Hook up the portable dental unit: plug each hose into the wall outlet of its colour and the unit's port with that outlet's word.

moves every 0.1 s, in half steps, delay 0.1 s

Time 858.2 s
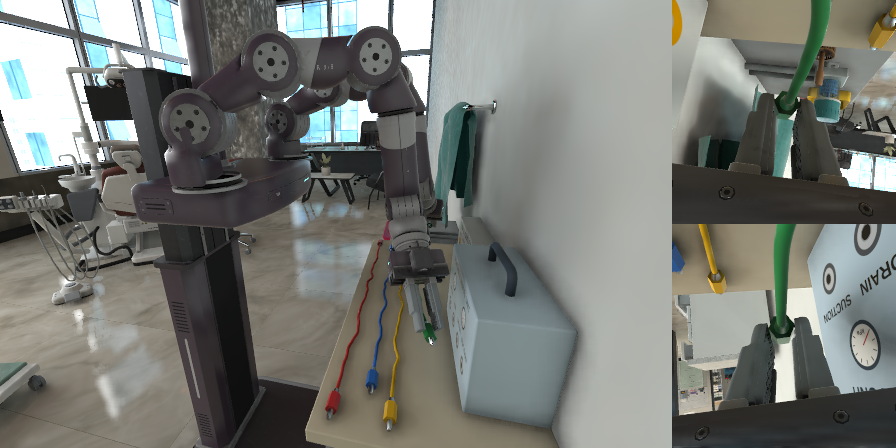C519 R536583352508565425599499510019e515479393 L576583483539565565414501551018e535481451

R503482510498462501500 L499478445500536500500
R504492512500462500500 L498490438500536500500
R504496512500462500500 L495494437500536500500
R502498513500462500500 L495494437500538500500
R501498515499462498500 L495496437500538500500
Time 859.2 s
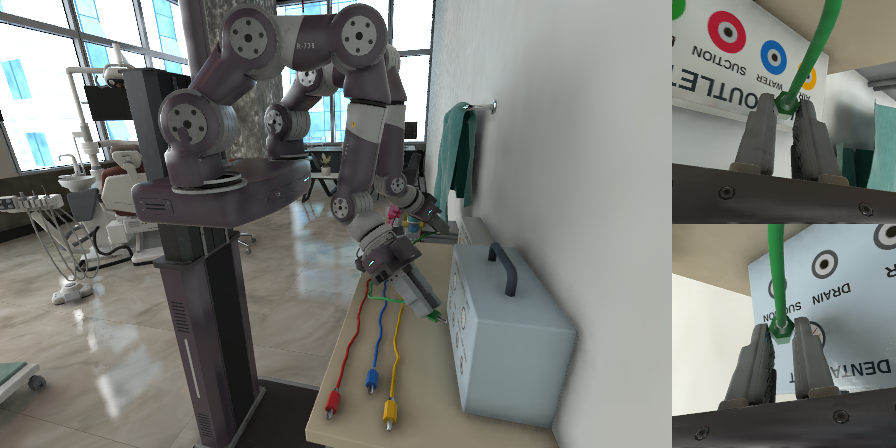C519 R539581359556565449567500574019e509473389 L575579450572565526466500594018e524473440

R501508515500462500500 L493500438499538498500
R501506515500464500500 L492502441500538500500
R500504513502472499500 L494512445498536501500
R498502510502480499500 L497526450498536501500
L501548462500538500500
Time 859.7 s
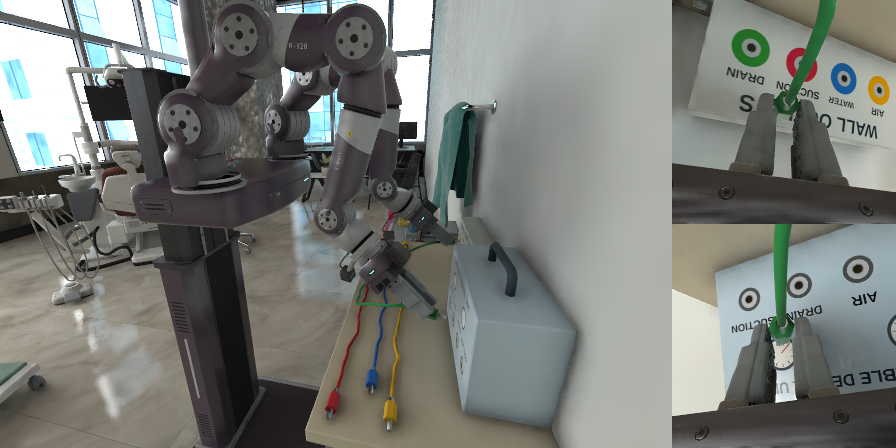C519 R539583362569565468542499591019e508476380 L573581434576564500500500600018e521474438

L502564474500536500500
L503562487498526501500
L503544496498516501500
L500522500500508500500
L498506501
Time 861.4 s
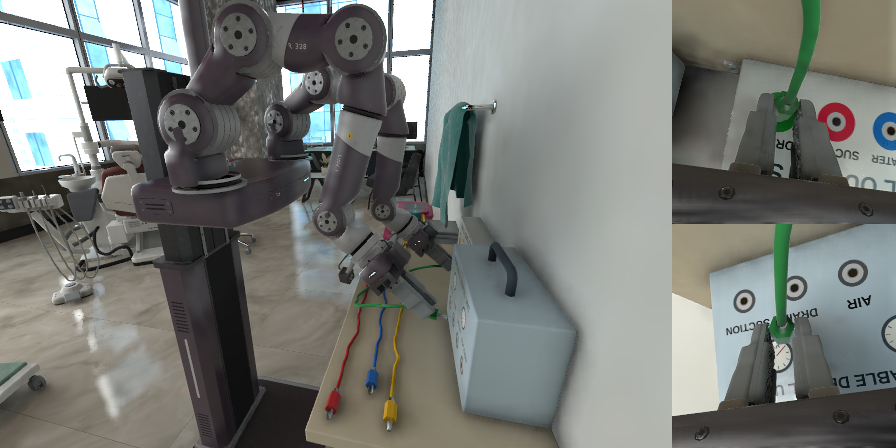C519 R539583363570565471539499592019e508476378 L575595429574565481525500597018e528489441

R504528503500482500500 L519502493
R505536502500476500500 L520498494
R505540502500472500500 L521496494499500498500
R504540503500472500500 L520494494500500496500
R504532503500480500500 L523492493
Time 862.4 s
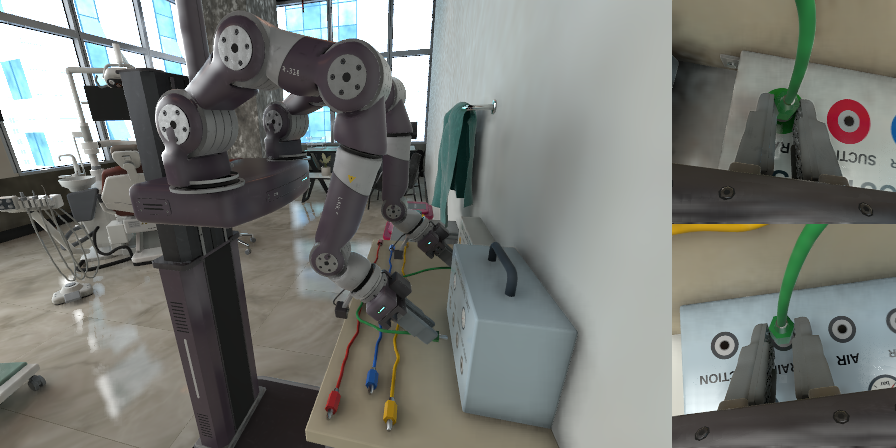C519 R541596364575565491513500599019e508490364 L581596427573565480526499596018e530490442

R502500499500498500500 L536488491496500488500
hold
L525490492496498493500
L512494496498498496500
L502496499499500498500
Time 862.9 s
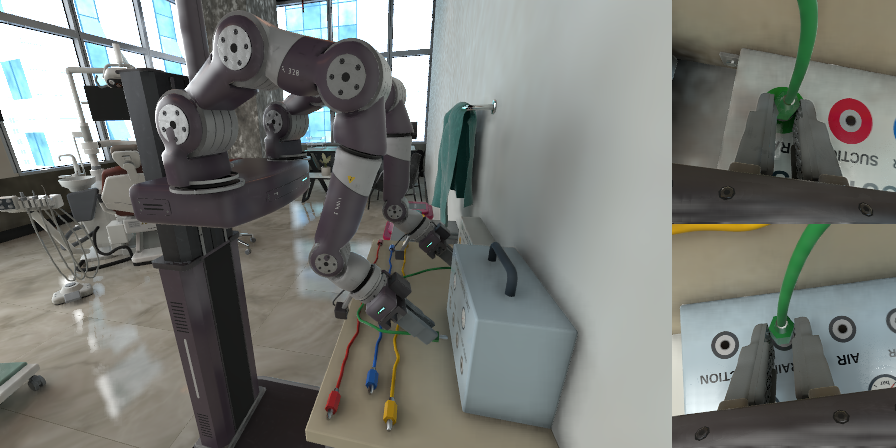C519 R541596364576565491512500599019e508490364 L581596427573565480526500597018e530490442

L494498501
L494498501500500500500
R496498502 L494498501
hold
hold
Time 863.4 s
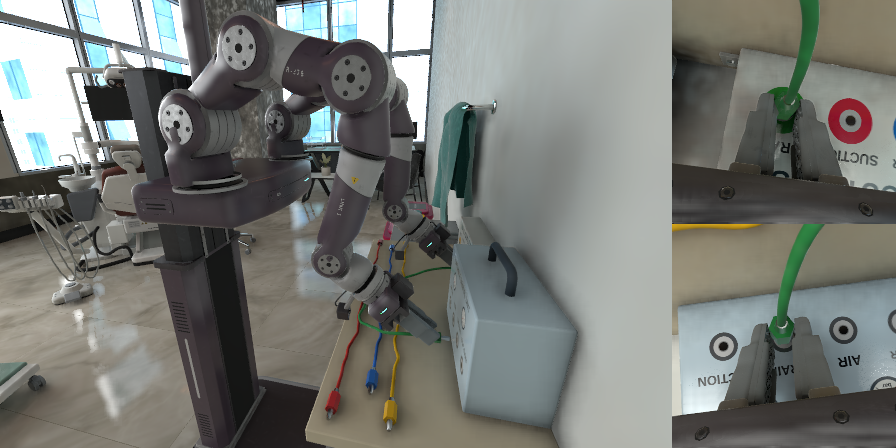C519 R542596364575565491512500599019e508490364 L581596427574565481526500597018e529490442

hold
hold
hold
R496496502
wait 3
L494500501498502501513
hold
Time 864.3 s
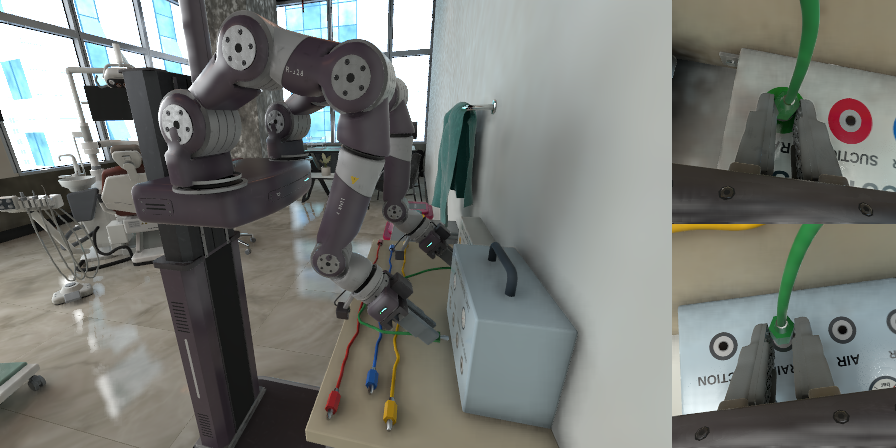C519 R541596364575565491512500599019e508490364 L581596427574565481526500597018e529490442

L494496501500500500500
L495490503
L488482504
R501498502 L480470506498500501505
L474462502495498503500
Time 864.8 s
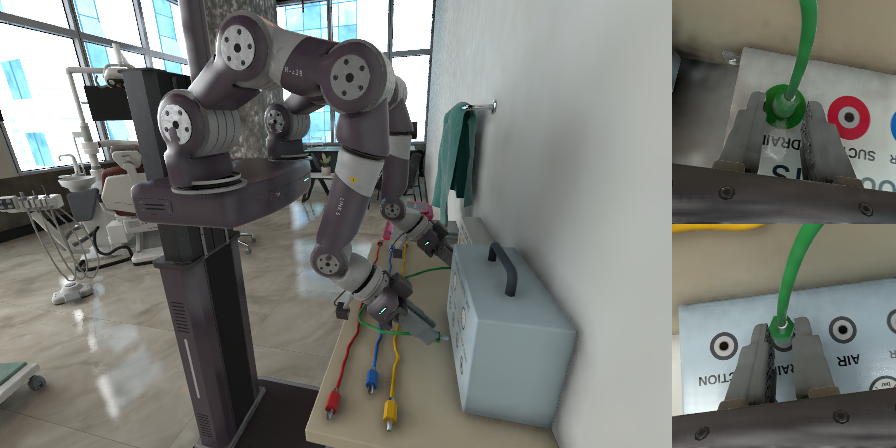C519 R541596364575565491512499599019e508490364 L580594427573565480526500597031e529488442

R498498501499500503500 L473456496488496504500
L476454483480492506500
R500498500500500500500 L476452474472490507500
L476452472469488509500
R503498501 L477450469465488511500
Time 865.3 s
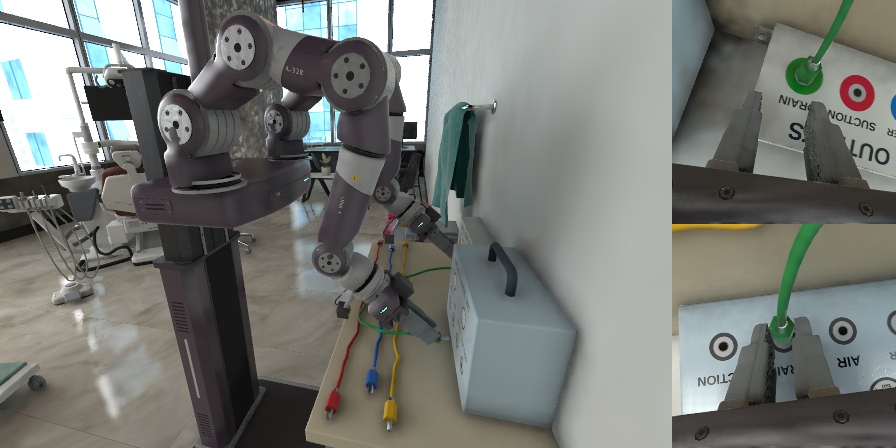C519 R542596364575566491512500599019e508489364 L573583424572565475521515597036e524477442

L477450469466488513500
L477450469467488515500
R500498500 L477452469468488516500
L477452469470490515500
R501500502 L476454467470490515500
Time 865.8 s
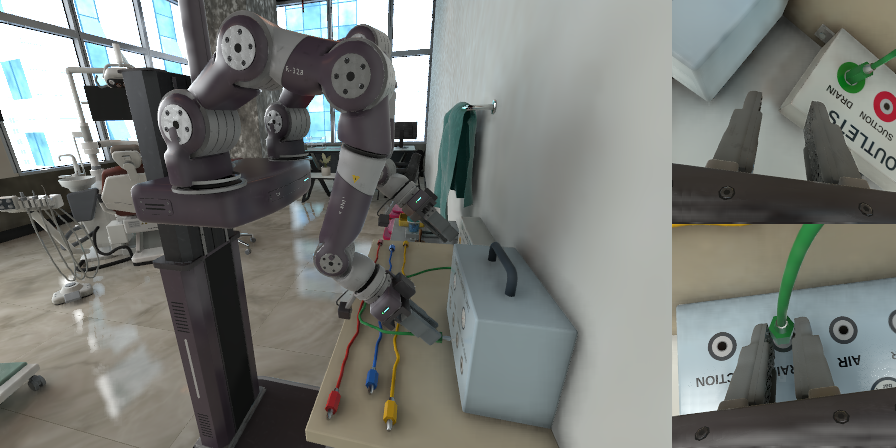C519 R542596364575566491512500599019e508489364 L567570415567564463505546589036e518465443

R501500502 L480456465469488518500
L482460464470488520500
R501498502499500503500 L485464463472490519500
R501498502 L489468461472490521500
R501498502 L491472460471490522500
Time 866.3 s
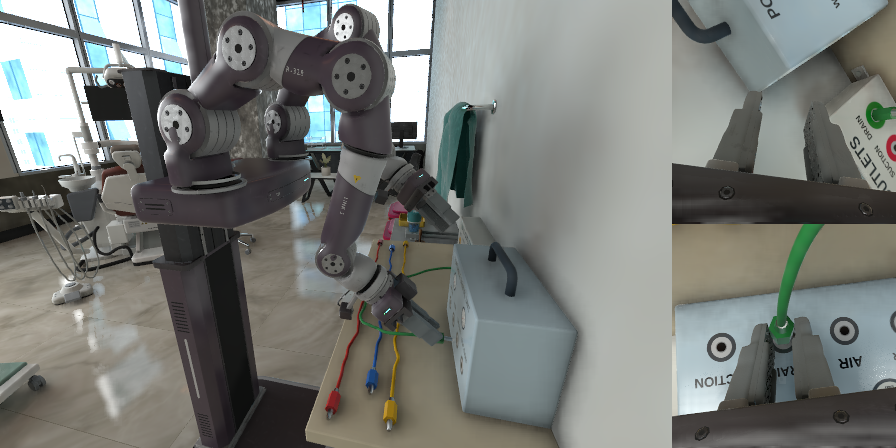C519 R543597364574566491512500599019e509489365 L562559406561563453486568573036e511455444

R500498500 L493476456472490524500
R500498500 L496480453473490523500
L500484451474490524500
L502486447475490526500
L506492445475490526500
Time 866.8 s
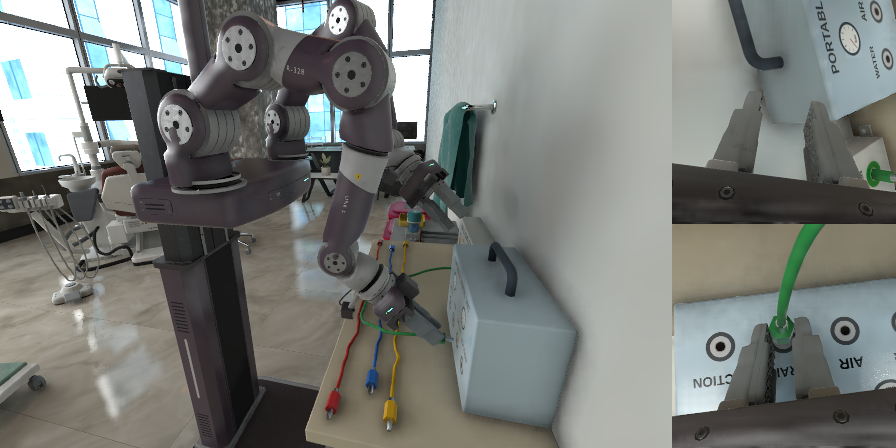C519 R544597363574566491512500599019e509489365 L561553393553562443464578551036e510453442

R501498502 L508498444475490526500
L509498444478490527500
L509498444479490529500
L508498446479490529500
L509500448481490525500
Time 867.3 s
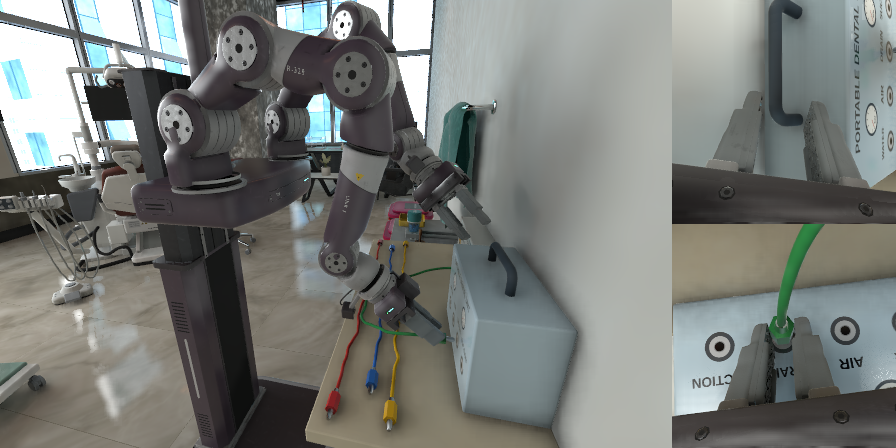C519 R544597363574566491512500599019e509489365 L564553377543562435440574530036e512457438

L511508452486492521500
L512516458491496513500
L512522467494498505500
L511524477496500502494
L506516486
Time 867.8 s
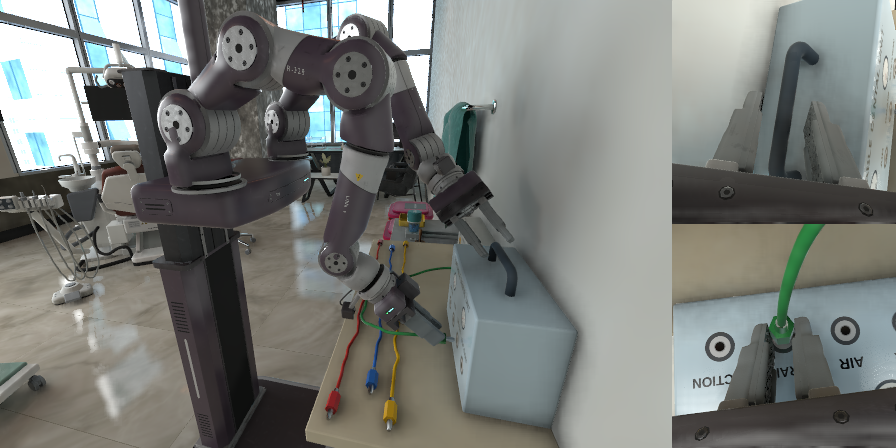C519 R544597363574566491512500599019e509489365 L568556365538561430427566518036e515464432

L502506495
L500500500
hold
hold
L499498503500500500470
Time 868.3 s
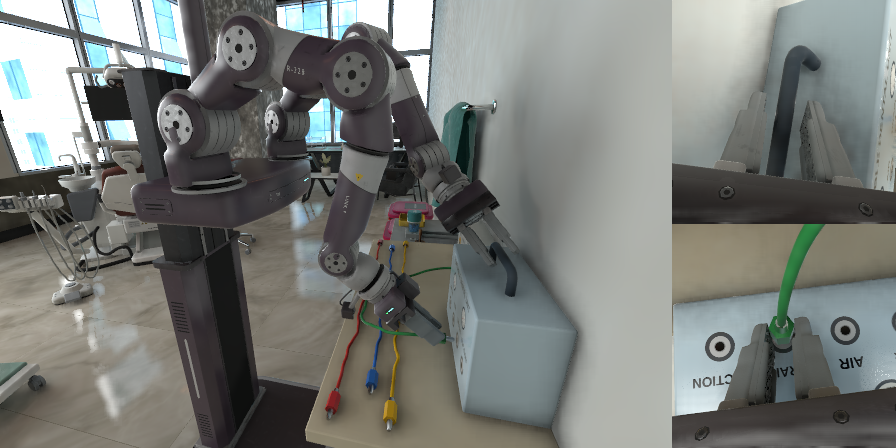C519 R544597363574566491512500599019e509489365 L569559362537561430427566518030e516468431

hold
hold
hold
hold
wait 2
R507500501 L496500502
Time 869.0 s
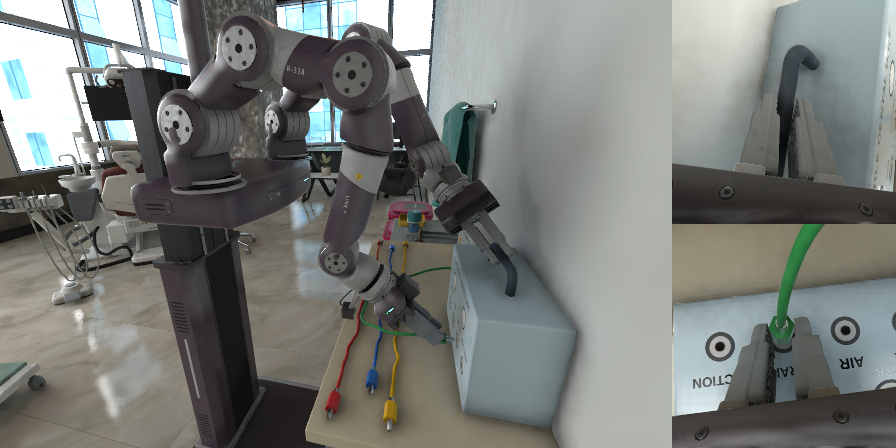C519 R544597363574566491512500599019e509489365 L569559362537561430427565519014e517468431

R517498498 L495504503499498498500
R521496496499500498500 L495508503
R521494496500500496500 L493510504
R524494494 L493514504
R526494494 L491516505
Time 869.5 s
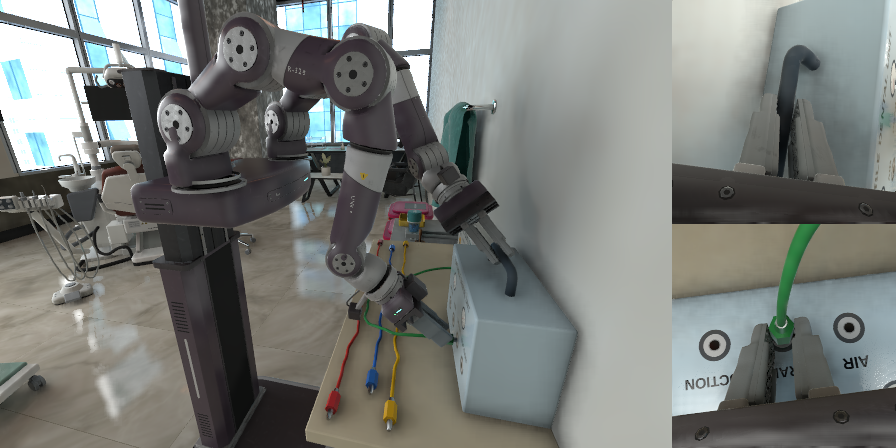C519 R547597363574566491512500599019e509489365 L569559362538560429428567518014e517468431

R529492494497500495500 L490518503
R534490492497500490500 L488518504
R537488492
R541488492498498487500 L487518505
R541488492
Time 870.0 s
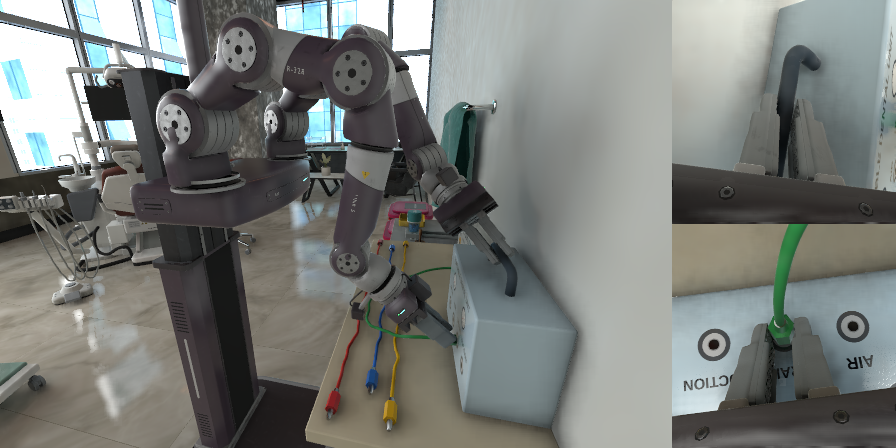C519 R549597362574567490513500599019e509489365 L569559362539559429429568518014e517469430

hold
R525490496498498492500 L488514504
R513494498497498495500 L493510504
R503496501498498496500 L495506503
R496498505500498500500 L496502502
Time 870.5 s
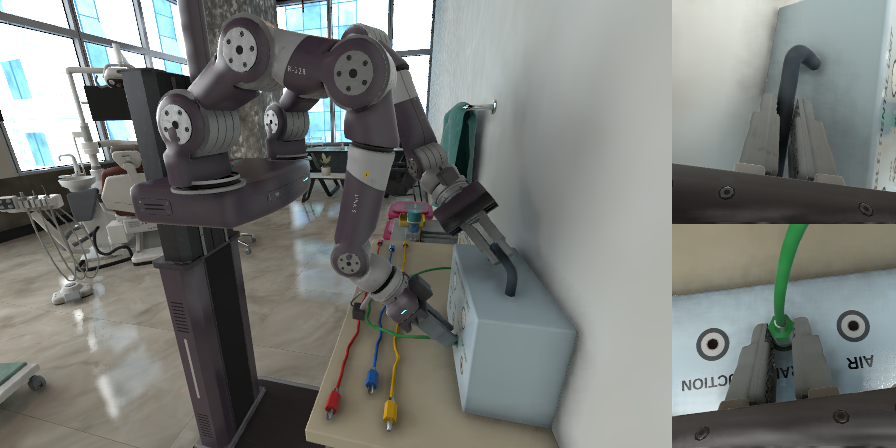C519 R549597362574567490513500599018e509489365 L569559362539560430428567518014e516468430

R494498505
hold
hold
R496500505500498500513 L495498503499500503514
L496496505
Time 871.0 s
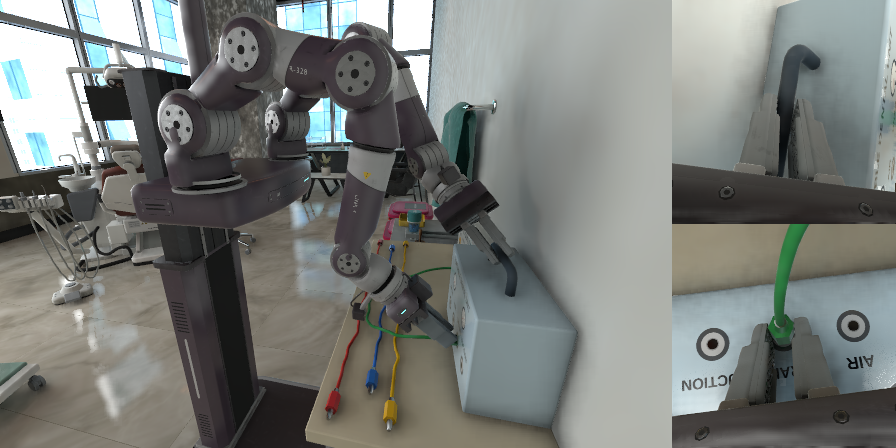C519 R549597362574567490513500599018e509489366 L569559362538561430428566519016e516468430

R496496505 L496492505
R495490503 L494490510
R487482505 L489484519
R476472506500502500497 L487476527499498498500
R471470504500508500500 L487474540502496495500
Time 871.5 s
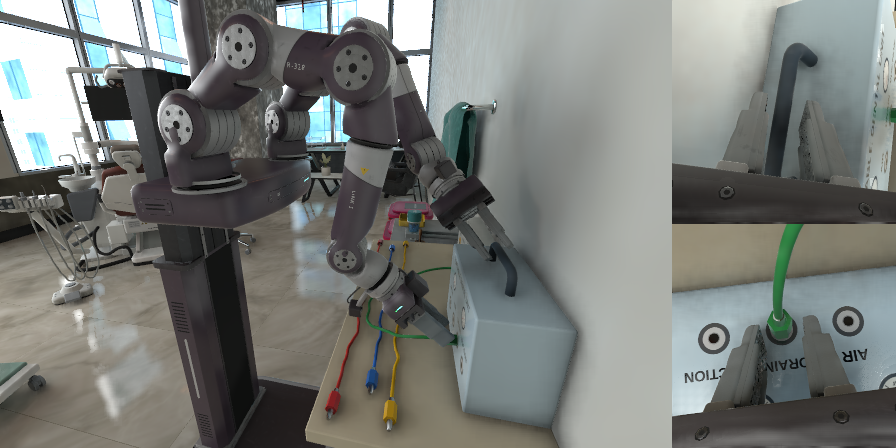C519 R546595363574567491512500599031e509487365 L567556365538561430427566518028e516465432

R467474501500514500500 L489478553507494492500
R465486493500524500500 L494492568512490485500
R462498488500534500500 L501504580517486480500
R463502485501538502500 L504512592522482477500
R461504486501538502500 L504514597527482477500
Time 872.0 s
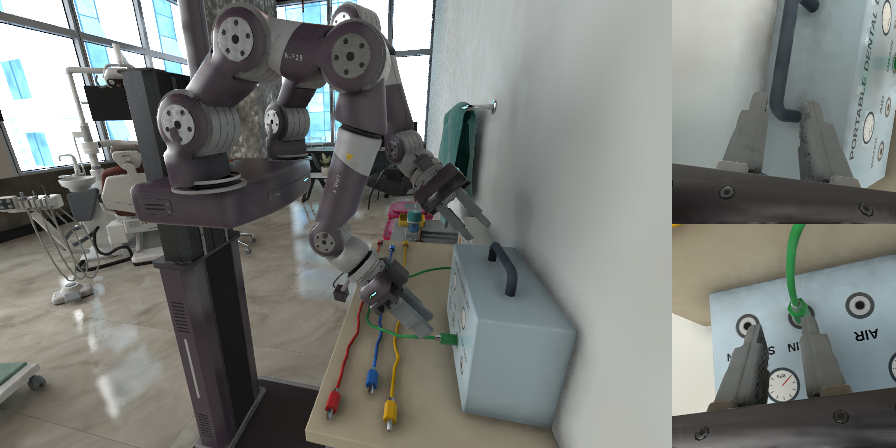C519 R537591361570567476533500594028e508483370 L566554382551561440434573519028e512457437

R460502487500538500500 L502514600529482478500
R460502487500540500500 L500512601531480482500
R459504485501540502500 L501512603532480484500
R457504486501540502500 L501514603533480485500
R458504488501540502500 L498516602535480489500
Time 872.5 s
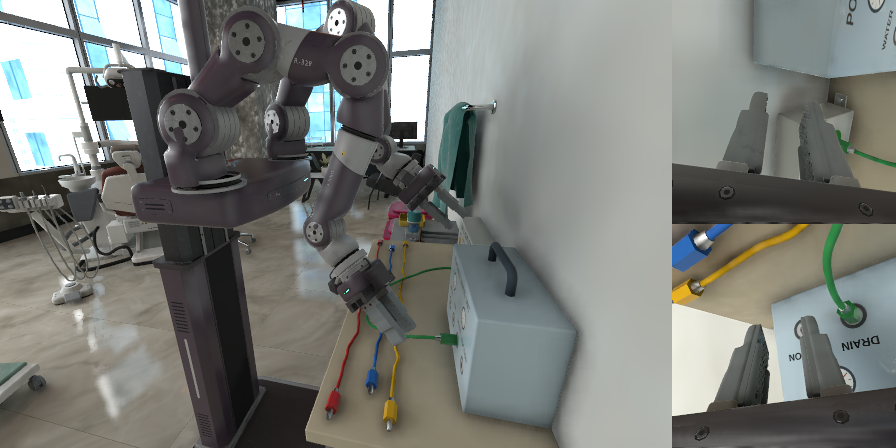C519 R527592356557568454564499577028e509484380 L566557408570564467443577529028e509455441

R460504487501538502500 L494516602535480493500
R460504487501538502500 L490520599536480495500
R460506487501540502500 L485524598535480498500
R458506488501540502500 L479528596537482501500
R458506488501538502500 L477532595536482504500
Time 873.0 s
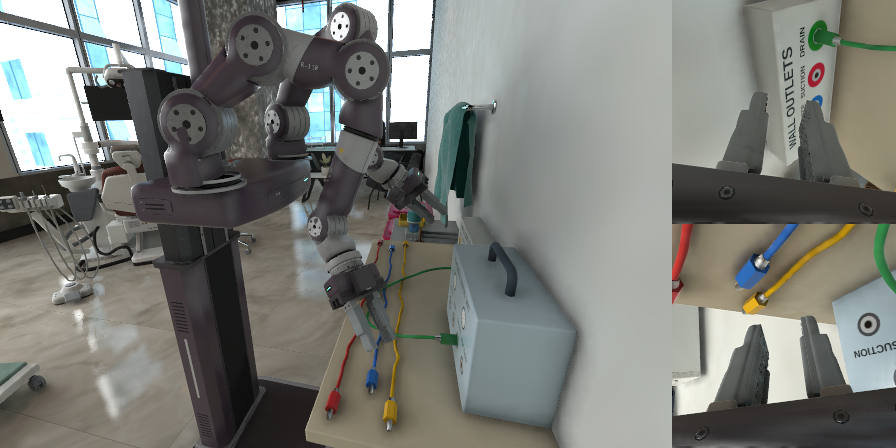C519 R516593352536569437587499549028e510485388 L564563435575566500440568542028e510456441

R461504489500538500500 L471536593535482507500
R461504489500538500500 L466540592534480510500
R458506488503538501500 L461544590532480515500
R458506488503538501500 L457548587531482518500
R459506490501538502500 L453550585530482519500
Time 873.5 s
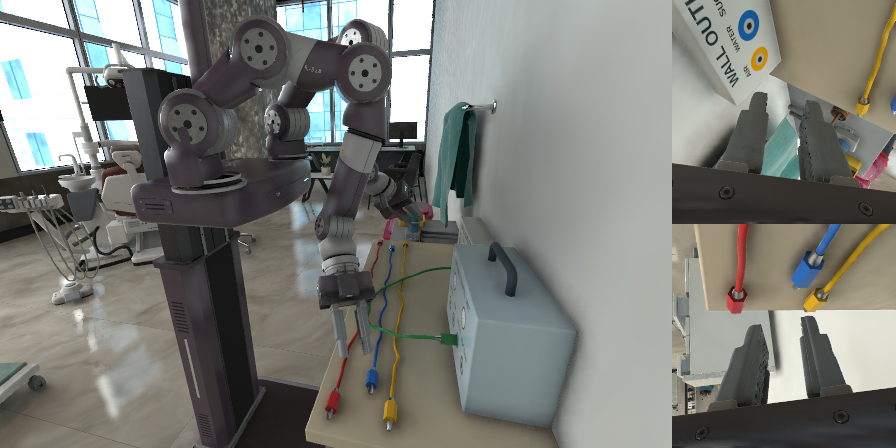C519 R505595349512570430599499516028e511485390 L555574459566568532427547550028e516464439

R462504492500536500500 L453550585529482521500
R470502495502528499500 L451552584526482525500
R479502498500518500500 L449552585523482527500
R489500497500510500500 L450550582519484528500
L452548578515484528500
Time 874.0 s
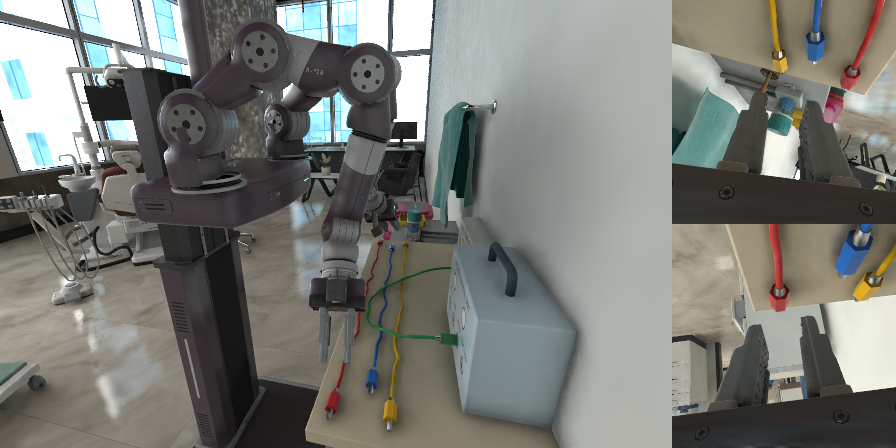C519 R497596347493570429600499490028e512486387 L543588481543570557413517545028e525478441

R498498501 L461536560511488521500
L473524539507492514500
L485510519502496508500
L494502505
hold
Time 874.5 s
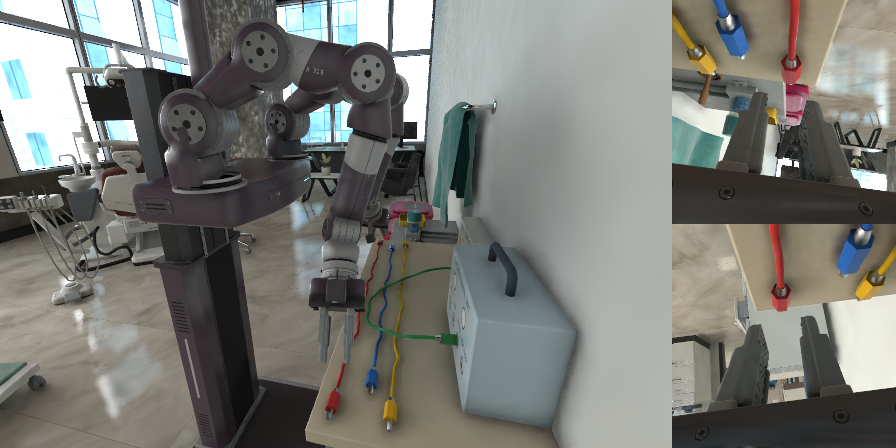C519 R497596347493571430599499489028e512486387 L536595493528571565408501539028e532487448

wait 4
R499500498
hold
hold
hold
R496502493498504501500e498500501 L499502507503494501500e515508499
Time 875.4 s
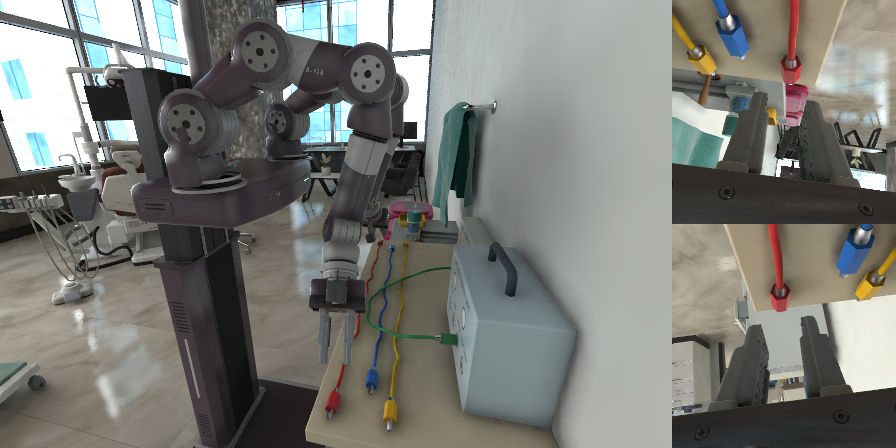C519 R497596346493571430599499489028e512486387 L536595493528571565408501539028e532487449

R496506484498508501500e511512483 L501508515504490500500e513508500
R495514473496514502500e512508487 L505514522504486498500e519520515
R493520468496518500500e510526466 L506520526504482498500
R494526474496514500500 L504526521504484500500
R496532484498508501500 L502532513504490500500
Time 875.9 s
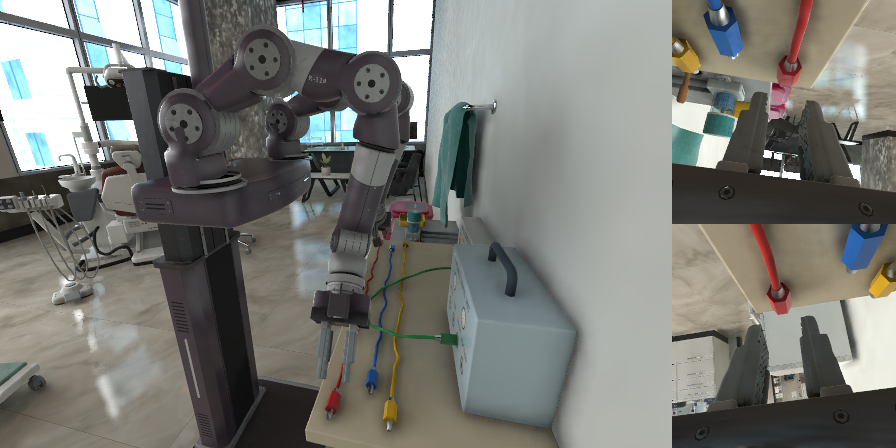C519 R497600340484569429598500478028e514490381 L537599498520569570404500527028e536491452

R499532494 L498532505
R497526499 L498528501
R496514502 L500516500
hold
hold
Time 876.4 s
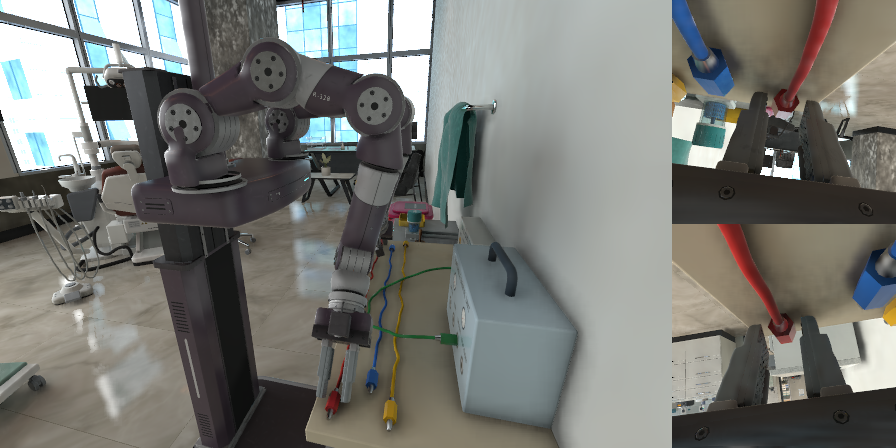C519 R496607339482568429597500476028e515498379 L537606499518567572403499524028e537499452

L497498499
hold
R499500498 L498500501
R500502500500500500472 L498502501499500498472
hold
R498500501 L500498500500500500500
hold
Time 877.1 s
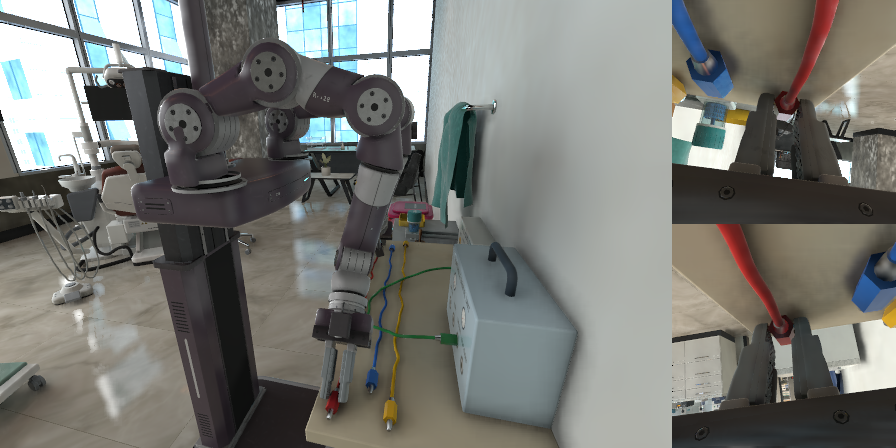C519 R496607339482568429597500476018e515498379 L537607499518568571403500524018e537500452

R498496501 L497496499
R497482499 L497482499
R497462499500498500500 L498464501500502500500
R498442501498490501500 L498444501500508500500
R501432502497482499500 L502432499500516500500
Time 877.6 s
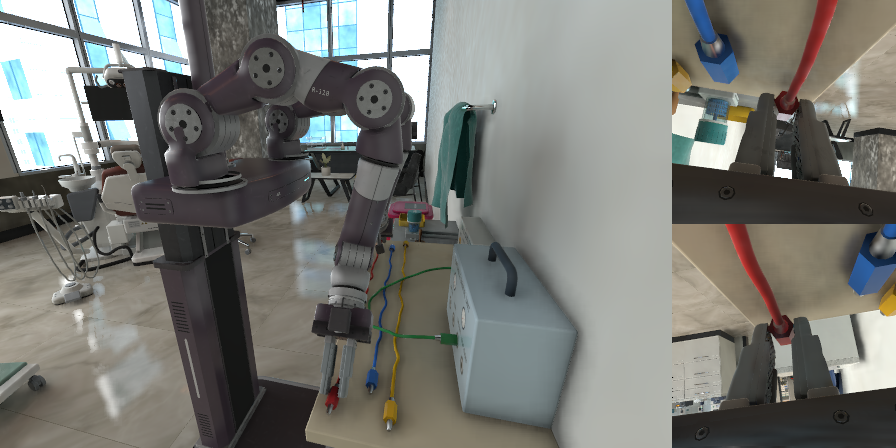C519 R496603339483568429597500477018e515494379 L537603499518568571403500525018e537496453

R510442502499474498500 L509440491502522499500
R521460502498468501500 L519454479502528499500
R533478503498464501500 L529472465502534499500
R539488505500462500500 L534486456500536500500
R539494507500460500500 L536492452500536500500
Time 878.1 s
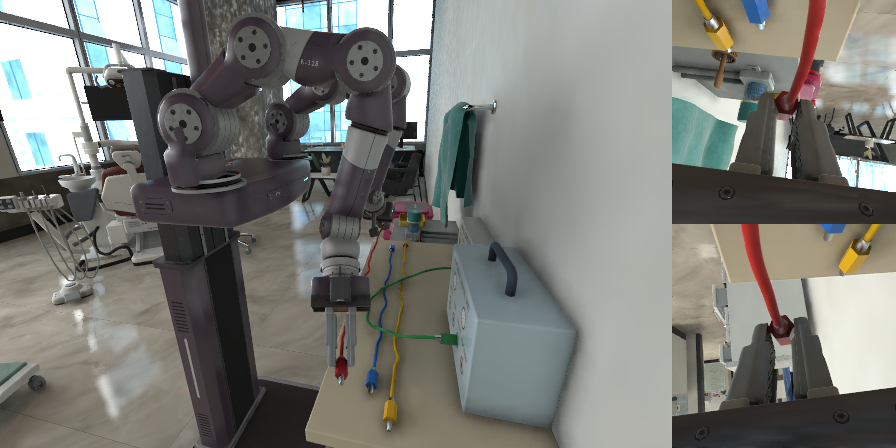C519 R501591340502568426600500502018e512482381 L541589494534568565411500546018e533483450

R538496508500460500500 L537494450499536498500
R538496508500462500500 L537494450499536498500
R538496508500462500500 L535496450500536500500
R539496509499462498500 L535496450500538500500
R539496509499460498500 L534498449499538498500
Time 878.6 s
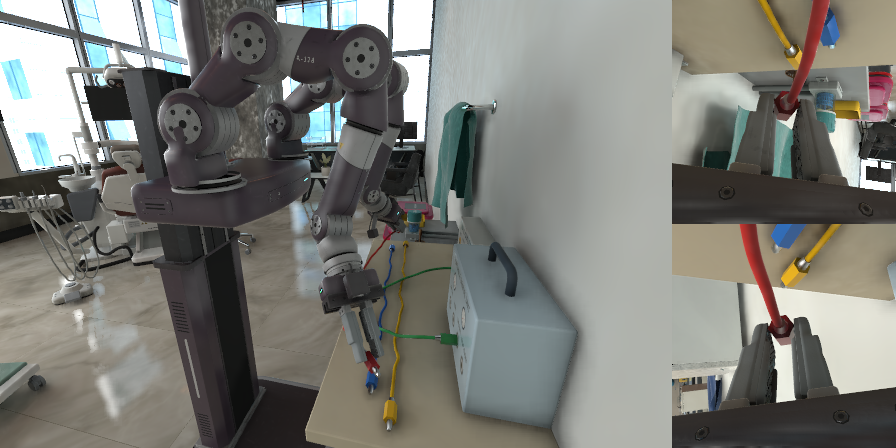C519 R513590342527568432592501538018e510482379 L552588481554567550432500573018e530481445

R539498509500460500500 L534498449499536498500
R539498509502462499500 L533498450500536500500
R539498509502462499500 L534498451500536500500
R538500512500460500500 L532498452498536501500
R536500513500460500500 L530500453498536501500
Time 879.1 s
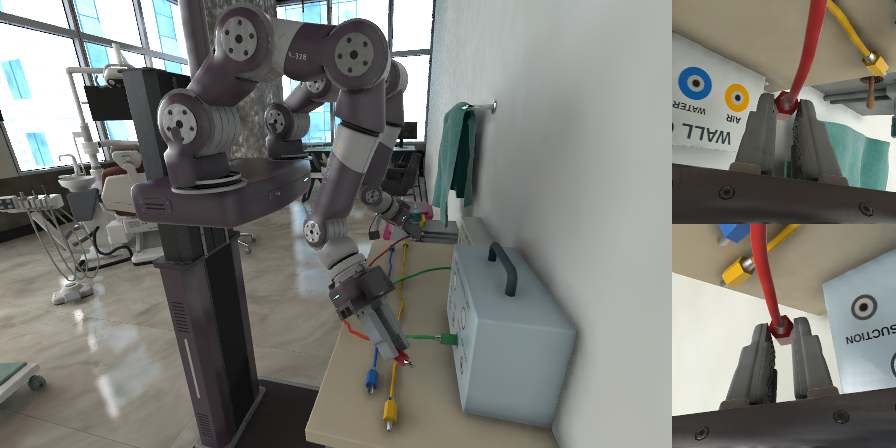C519 R523590345550568447573500569018e508482372 L562588467568567529461500592018e530481444

R535502511500462500500 L530500453499538498500
R535502511500462500500 L531500451499538498500
R532500510500462500500 L529500451498536501500
R525498510500470500500 L527502452498536501500
R516498505500480500500 L528502454500536500500
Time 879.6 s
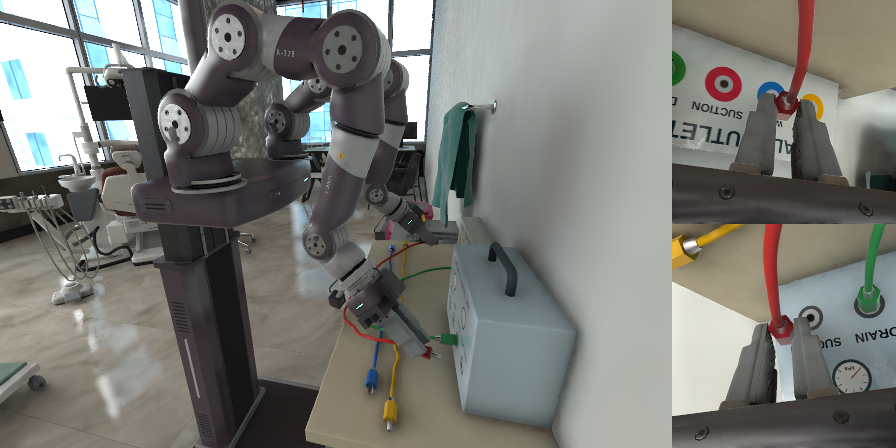C519 R533591348565568467544501590018e506482362 L570588453574567505494500600018e532481448

R508498503 L525510460500534500500
L522520468498530501500
L515528481498522501500
L509530491500514500500
L504518498500506500500
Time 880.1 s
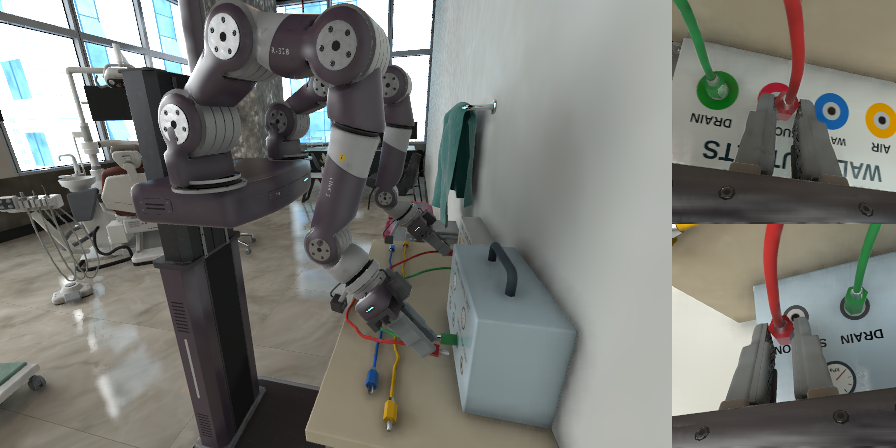C519 R536590349568568473536501593018e505482360 L577593443572567483522500598018e535485452

hold
hold
hold
R501504502500496500500 L506502499500502500500
R503512501500492500500 L516504496
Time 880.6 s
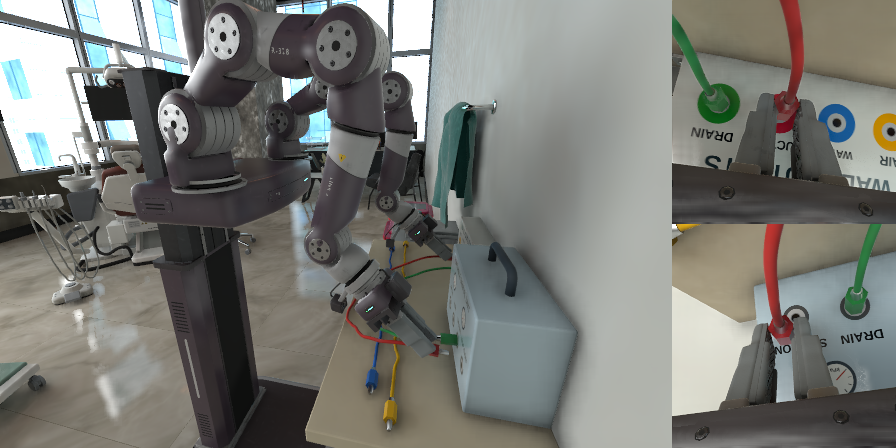C519 R536591349568568473536501593018e505482360 L578595443572567481525500597018e536487453

R504520500500486500500 L521502496
R505526502500482500500 L520500494
R505522502500484500500 L520498494
R503512501502488499500 L520496494499500498500
R501504502 L524494494
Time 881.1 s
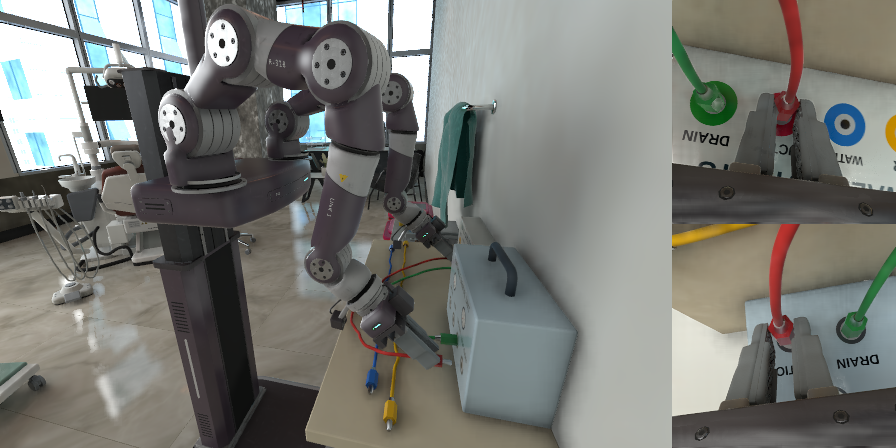C519 R538596349571568483523501597018e504487355 L583596442571568481525500597018e537488454

L524492494
R500500500 L526492494499500494500
L531492491497500490500
L536490491
L539488489497502490500
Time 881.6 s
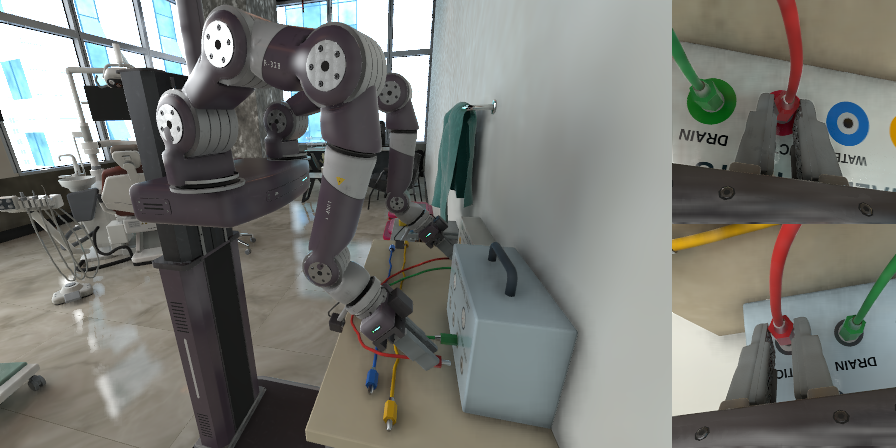C519 R537597349571568484522500598018e504488353 L584596441571568481525500597018e537488454

L536488491
L536488491496500488500
L523490493497500490500
L510494497499500494500
L500498500499500498500
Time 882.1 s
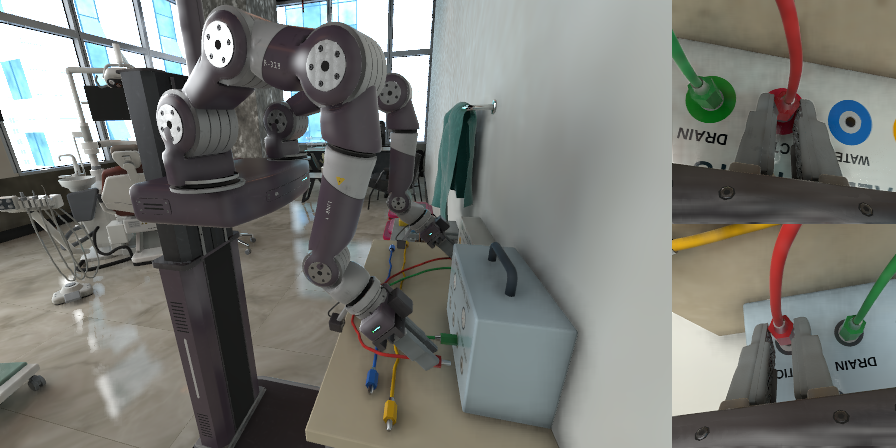C519 R538597349571568484522500598018e503488353 L585596441571568481526500597018e537488454

L492500502500500500500
L492500502
hold
hold
hold
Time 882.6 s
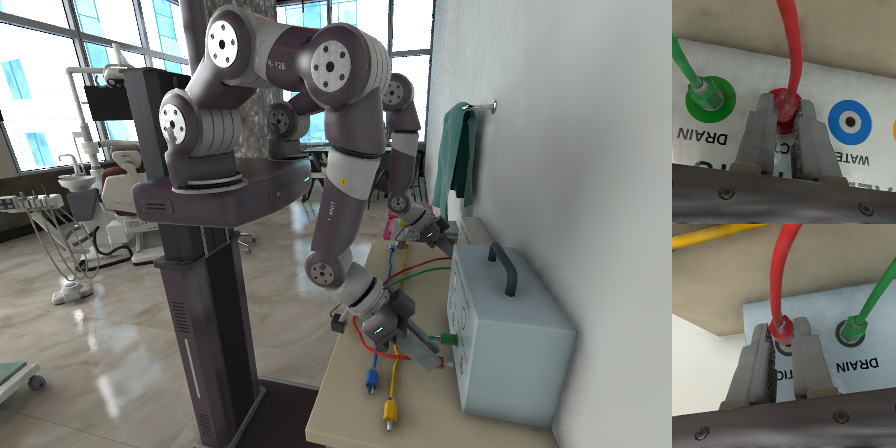C519 R538597349571568484522500598018e504488353 L585596441571568481526500597018e537488454

hold
hold
L492500502501500502513
L494500501
L496496500
R500498500 L495492503
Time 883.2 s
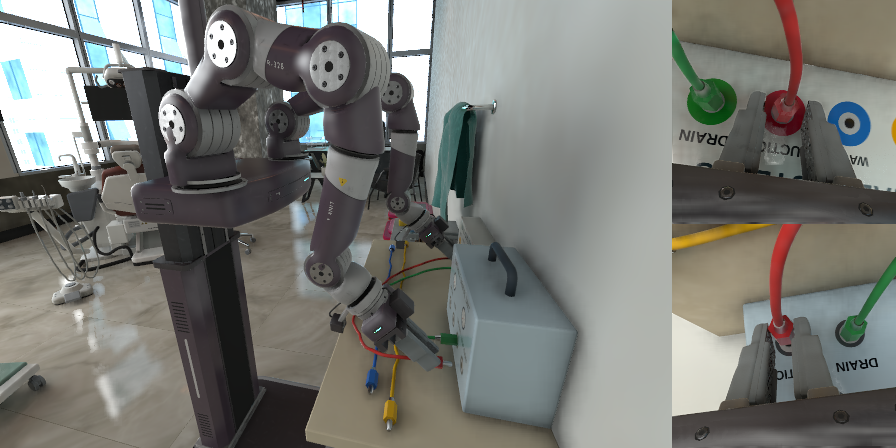C519 R538597349571568484522500598018e503488353 L584596441571568481526500597031e537488454

L488482504
R501498502 L479470504497500499505
L475460499494498501500
L474456489488496504500
L475456473480492506500
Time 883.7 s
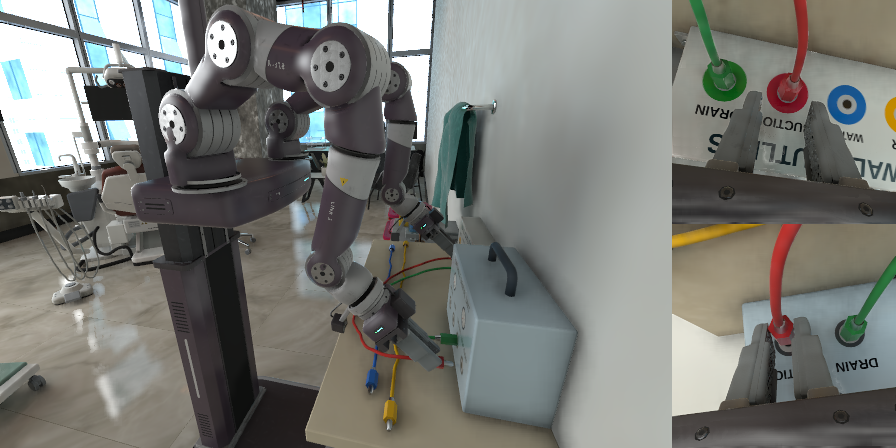C519 R538597349571568484522500598018e504488353 L580589441570568480525503597036e535482454

R500498500 L479456459472488507500
L481454454469486509500
R500498500 L480454452467486510500
L477452451467488510500
R501498502 L477452451468488512500
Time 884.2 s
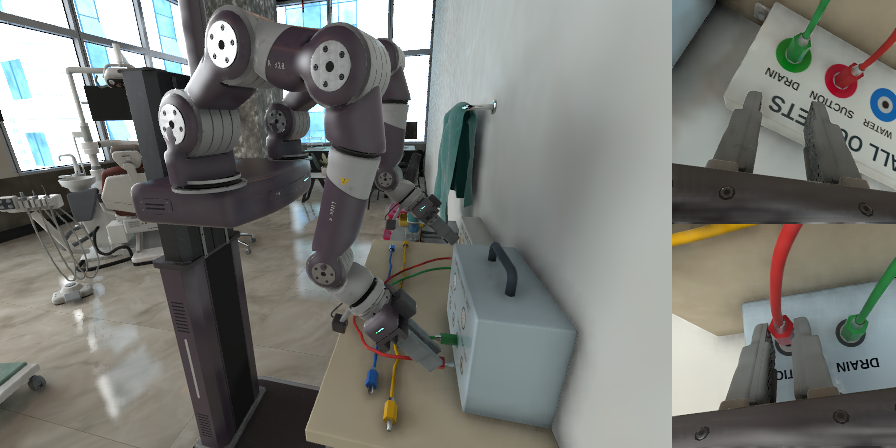C519 R539597349571568484522500598018e504488353 L574577430568567470512530595036e529471450

L479454450469488514500
R503498501 L479456450470488515500
L481458449468488516500
R500496500 L482462447468488516500
R501496502 L483466446471488517500
